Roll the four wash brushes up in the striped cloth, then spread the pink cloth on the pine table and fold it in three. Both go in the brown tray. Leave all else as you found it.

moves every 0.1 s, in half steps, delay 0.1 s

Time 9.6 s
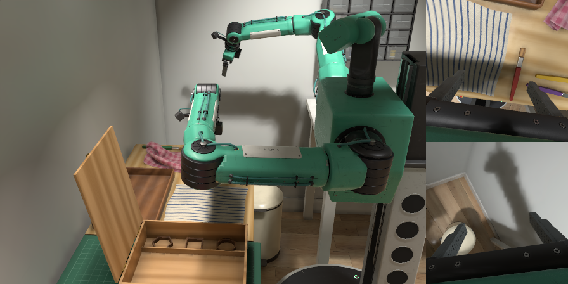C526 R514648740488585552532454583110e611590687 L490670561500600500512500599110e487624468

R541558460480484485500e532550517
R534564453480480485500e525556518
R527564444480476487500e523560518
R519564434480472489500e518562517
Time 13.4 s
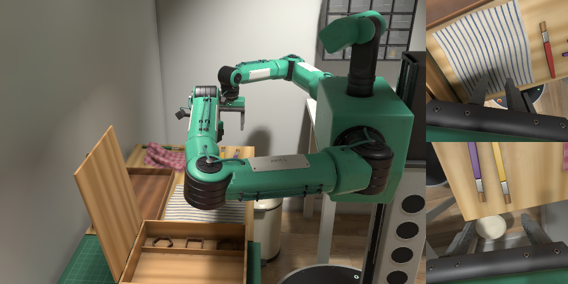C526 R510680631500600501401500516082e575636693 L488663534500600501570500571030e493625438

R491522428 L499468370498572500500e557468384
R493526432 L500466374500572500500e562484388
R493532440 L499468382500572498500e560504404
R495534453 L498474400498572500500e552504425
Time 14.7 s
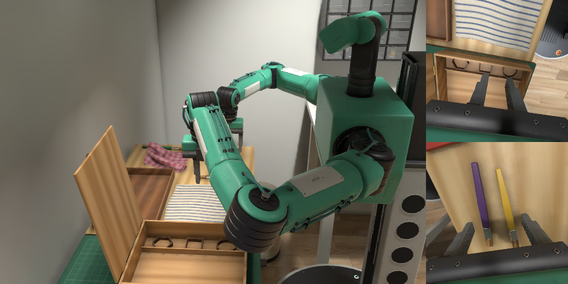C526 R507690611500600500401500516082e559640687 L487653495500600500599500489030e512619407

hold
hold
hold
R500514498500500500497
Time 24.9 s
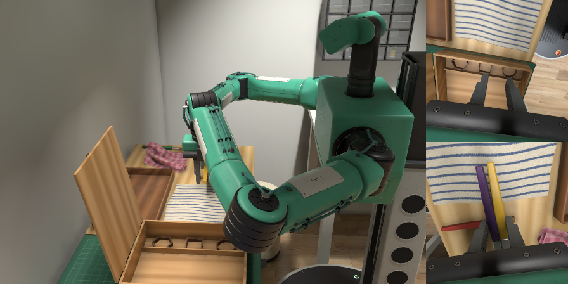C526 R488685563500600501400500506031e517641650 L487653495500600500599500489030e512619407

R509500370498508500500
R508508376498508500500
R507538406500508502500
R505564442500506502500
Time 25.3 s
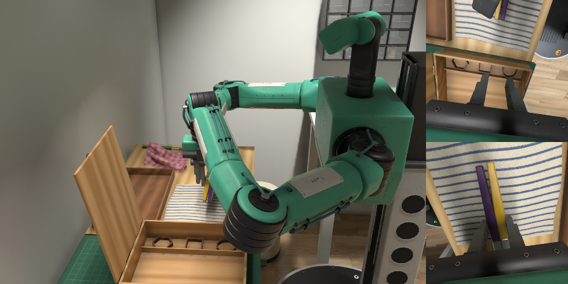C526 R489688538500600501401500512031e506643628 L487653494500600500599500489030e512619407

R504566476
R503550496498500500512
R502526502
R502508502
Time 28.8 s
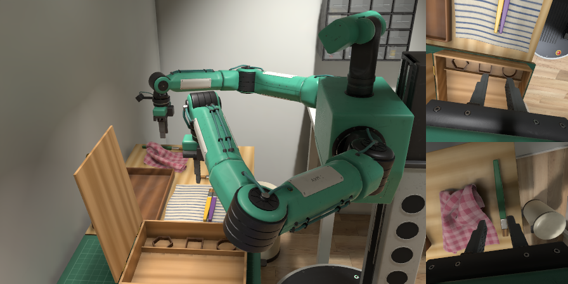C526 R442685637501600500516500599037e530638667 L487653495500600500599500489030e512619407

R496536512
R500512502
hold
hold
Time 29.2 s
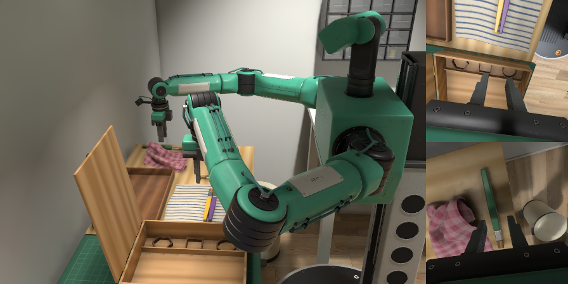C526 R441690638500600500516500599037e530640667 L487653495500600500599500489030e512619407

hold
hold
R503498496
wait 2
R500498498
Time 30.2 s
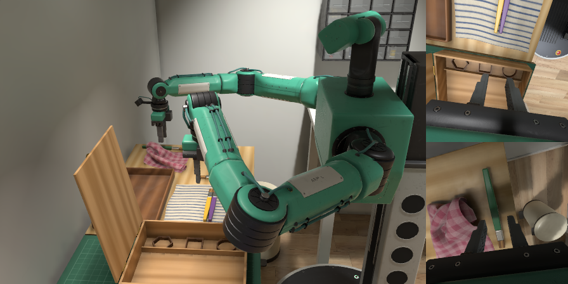C526 R441691638500600500516500599034e530641667 L487653495500600500599500489030e512619407

R507548493
R503540496
R502524498
hold
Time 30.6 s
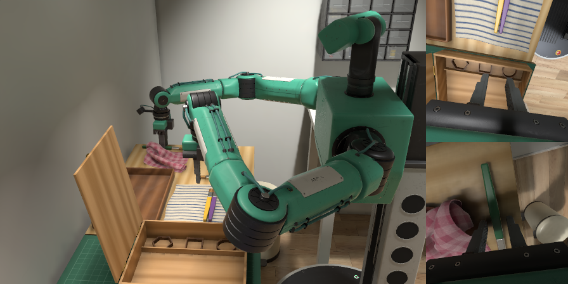C526 R442699637500600500515500599034e531645667 L487653495500600500599500489030e512619407

hold
R502496500500500500476
hold
hold
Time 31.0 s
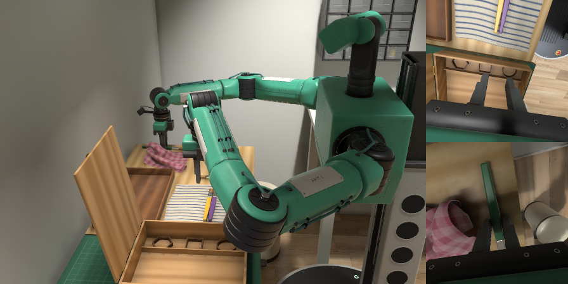C526 R442699637500600500515500599015e531645667 L487653495500600500599500489030e512619407

hold
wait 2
R502468498500500500490
R502436498
R507406495e496458501
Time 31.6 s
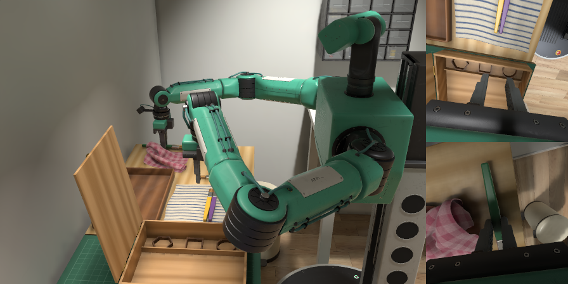C526 R442693637500600500515500599015e531643667 L487653495500600500599500489030e512619407

R519400485
R547426461
R577464435
R596492422500498500500
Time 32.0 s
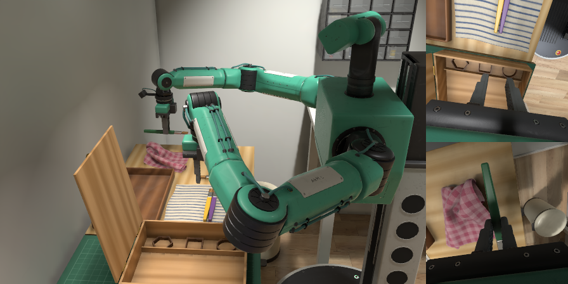C526 R453678627499600501515499599015e534637671 L487653495500600500599500489030e512619407

R600500419498496498500e527508523
R598504417498496498500e518502515
R598504417498496498500
R599504415498496498500
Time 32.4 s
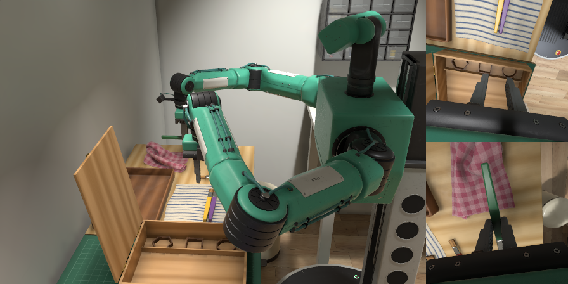C526 R471679612499600501513500599015e539638675 L487653495500600500599500489030e512619407

R600504419498496498500
R598504419
R598506419498496498500
R591518423498496498500
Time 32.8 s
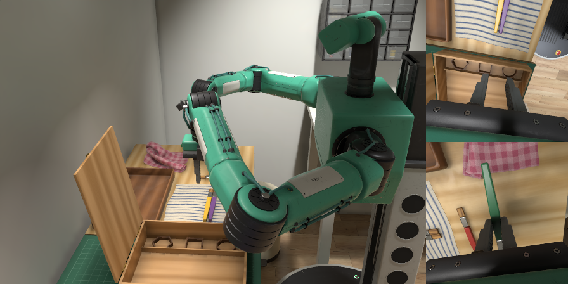C526 R490680596499600500510500599015e538640674 L487653495500600500599500489030e512619407

R579532434500496500500
R552550456e488522486
R526556480498498498500
R509538495
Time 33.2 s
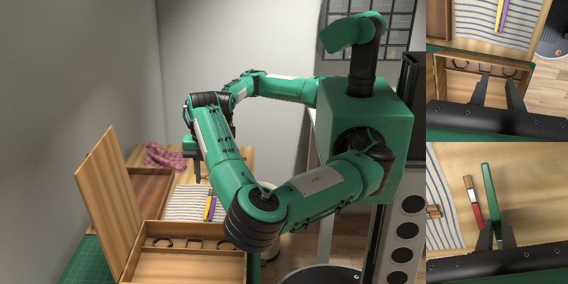C526 R502689586500600500508500600015e536645672 L487653495500600500599500489030e512619407

hold
hold
hold
R501518494500498502500
R501536492502498502500
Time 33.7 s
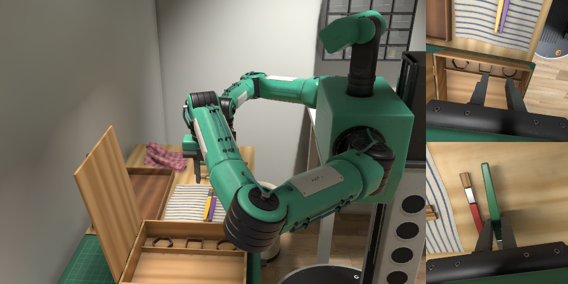C526 R502691586500600500508500600015e536646672 L487653495500600500599500489030e512619407

R503540494
R501532496500500500510
R502518500500500500509
R502506500
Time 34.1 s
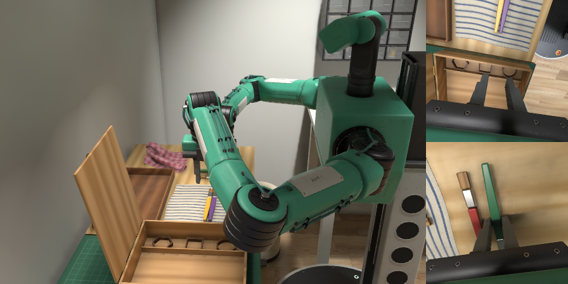C526 R502699585500600500507500600024e536650671 L487653495500600500599500489030e512619407

hold
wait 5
R502498502
hold
hold
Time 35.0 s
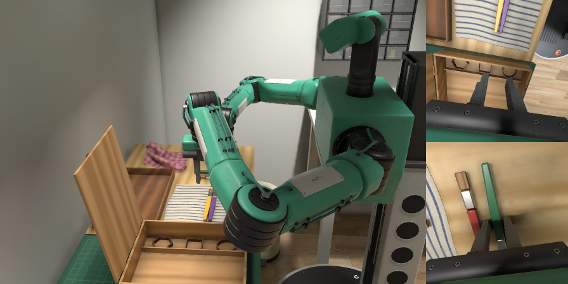C526 R502699585500600500507500600024e536650671 L487653495500600500599500489030e512619407

hold
R503482496
R501468492498498500500
R501466482
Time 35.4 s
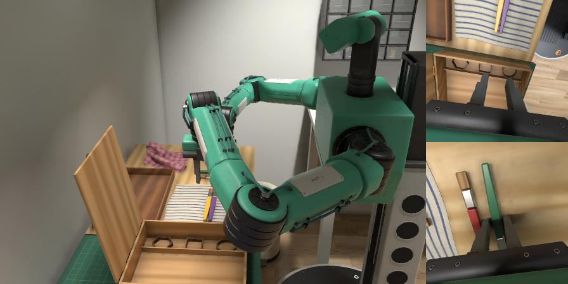C526 R502696584500600500507500600024e535649670 L487653495500600500599500489030e512619407

R500476474500500500540
R500486478500500500540
R500494490500500500533
hold
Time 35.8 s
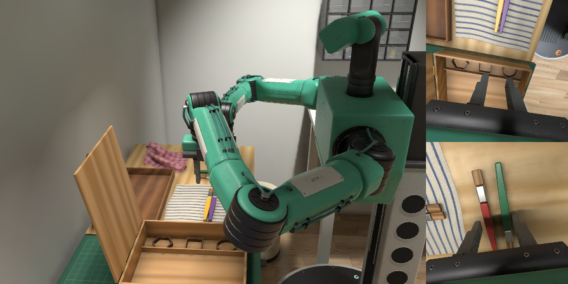C526 R501693580500600500506500600065e532648668 L487653495500600500599500489030e512619407

R502504500
R504522501
R502540500
R502530500
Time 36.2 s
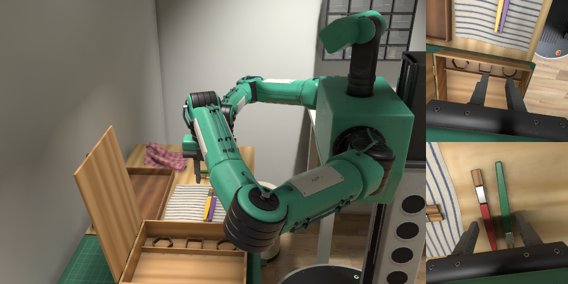C526 R501697580500600500506500600065e533650668 L487653495500600500599500489030e512619407

R502512500500500500460
hold
R502502500
hold
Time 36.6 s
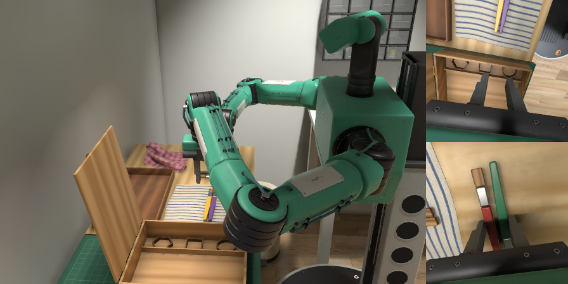C526 R501699580500600500506500600031e533651668 L487653495500600500599500489030e512619407

hold
hold
hold
R502500500500500502504
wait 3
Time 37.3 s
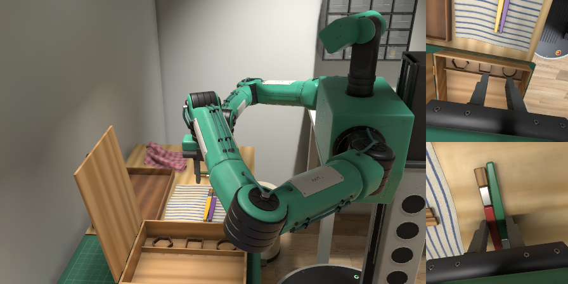C526 R501699580500600500506500600030e533651668 L487653495500600500599500489030e512619407

hold
R502480500
R501458496500496500500e490474498
R497438483500476500500
R492436464500454500500
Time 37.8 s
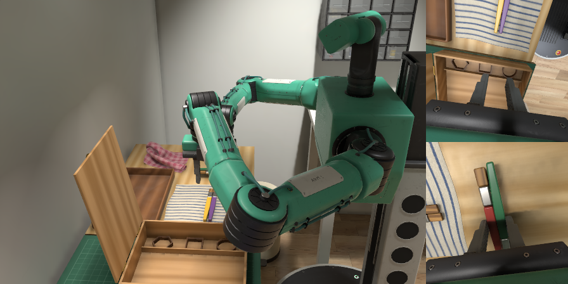C526 R501692579500600500500500600030e531647667 L487653495500600500599500489030e512619407

R486452437500436500500
R481474416500428500500
R477488405500426500500
R477494403500426500500
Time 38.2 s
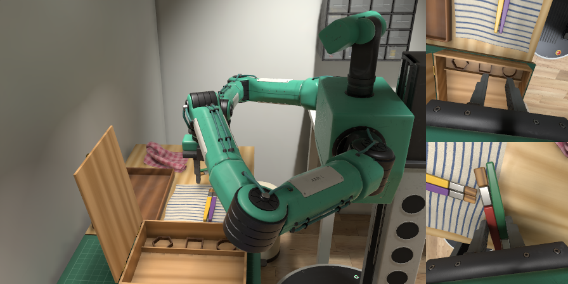C526 R497685563500600500452500588030e519644653 L487653495500600500599500489030e512619407

R477496405500426500500
R479498405498426502500
R478506409498426502500e461492415
R481516418500428502500
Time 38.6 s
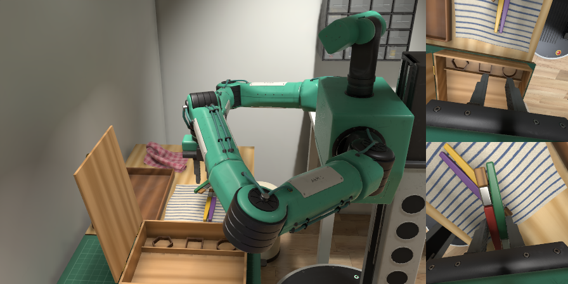C526 R492686544501600500414501551030e509643634 L487653495500600500599500489030e512619407

R487532441500432500500
R493546467498442500500
R498544488498464502500
R500532498500486502512
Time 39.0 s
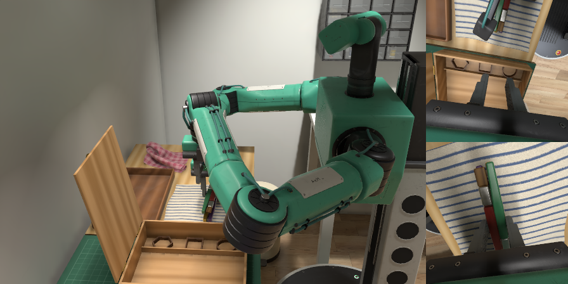C526 R490694535501600500401501513030e506646626 L487653494500600500599500489030e512619407

R502516502
R502506502
hold
hold
hold
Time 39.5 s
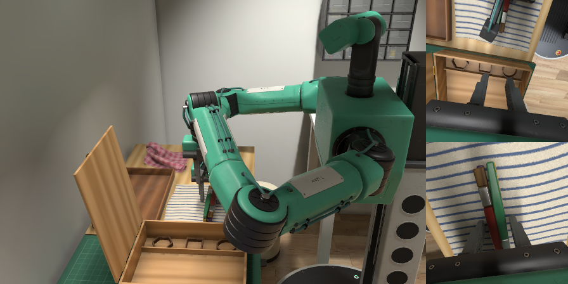C526 R489696535500600500401500512042e506647626 L487653494500600500599500489030e512619407

R502498500
R502494500 L506500503
R504470503 L517516507
R511444508498500500488 L534532514
R534436526 L548548518
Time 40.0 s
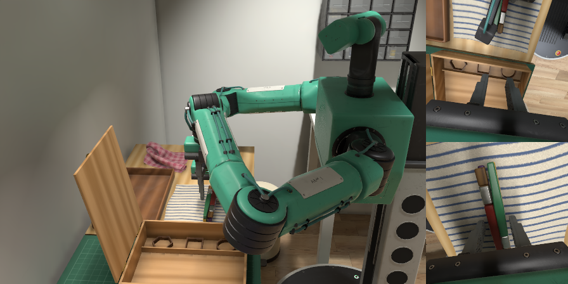C526 R491689535500600500401500512030e506644626 L492658496500600500599500489030e512621407

R558444544 L557558521500502500500
R576466559 L561564524
R585484564e526492565 L563566524
R589496567 L563564522
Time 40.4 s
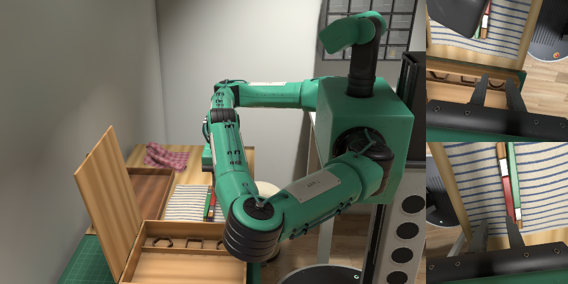C526 R504683546500600499401500512030e510641638 L502670500500600500599500488030e510626408

R585496566 L561562522500502500500
R576498559 L551552520e485522518
R561498546 L540542517e487514518
R536498526 L523522508
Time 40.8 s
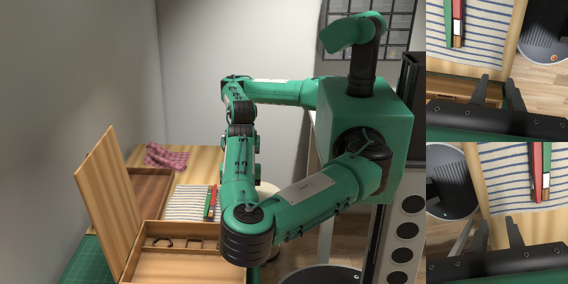C526 R519682557500600499401500512030e516641649 L513681504500600500599500488030e508631411

L512508502
R504498501 L502500500500500500500
R502500500500502500500
hold
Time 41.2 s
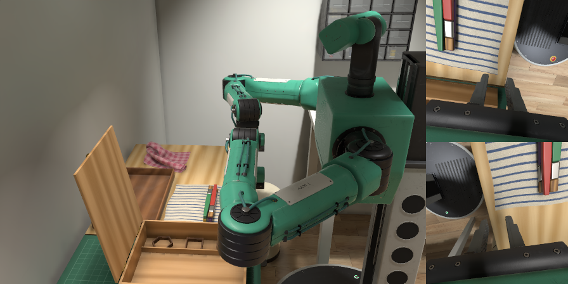C526 R521682558500600499401500513030e517641650 L514683504500600500599500488030e507631411

R502500500500500500500
R502502498 L502500500
R499520494 L501518496
R497540491 L499538494
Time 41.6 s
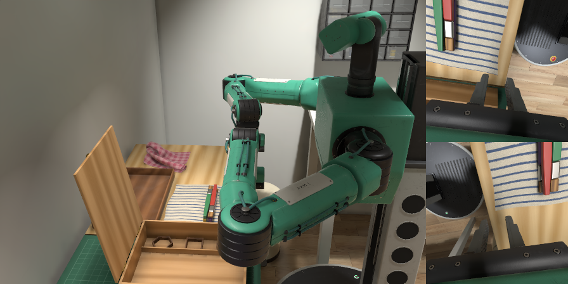C526 R521684558500600499401500513030e517642650 L514684504500600500599500488030e508632411

R496556489502500502500 L497552493500500502500
R497562491 L499556496
R501554496 L500550498
R500540500 L502538500
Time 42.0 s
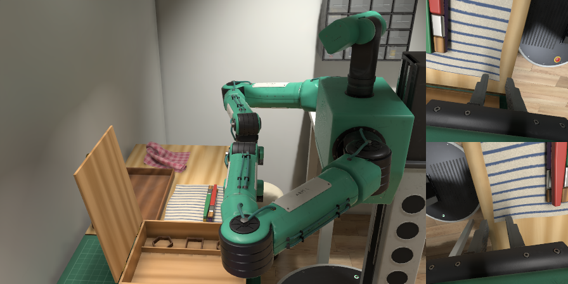C526 R520696556500600500401500513030e517649648 L513695503499600500599500487030e509638410

R500522500 L502520500
R502508500500498500500
hold
hold
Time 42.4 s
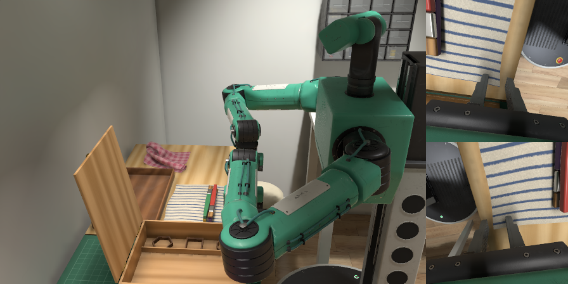C526 R520699556500600500401500512030e517651648 L513698503499600500599501488030e509640410

hold
R502500500 L502500500
R502502500 L502502500
R502504500 L502504500
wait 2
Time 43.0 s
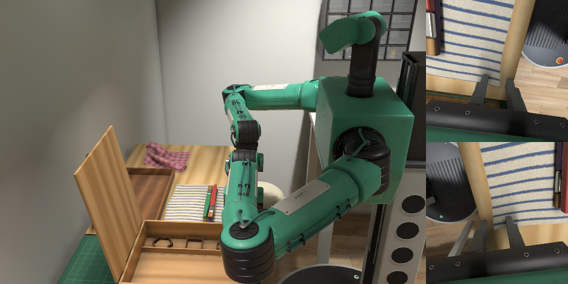C526 R520700556500600500401499512030e517651648 L513699503499600500599501488030e509640410

hold
L502500502
R502502500
L502502500
L502504500
R502504500
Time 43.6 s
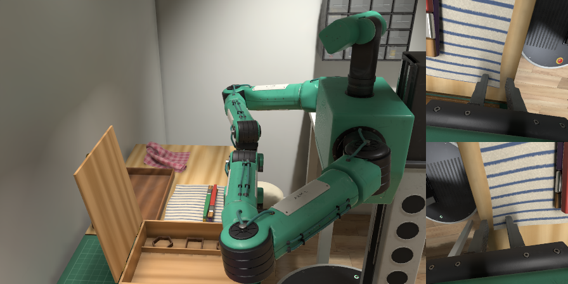C526 R520700556499600500401499512030e517651648 L513699503499600500599501488030e509641410

hold
hold
L500500500
R502502500 L500502500
L502504500
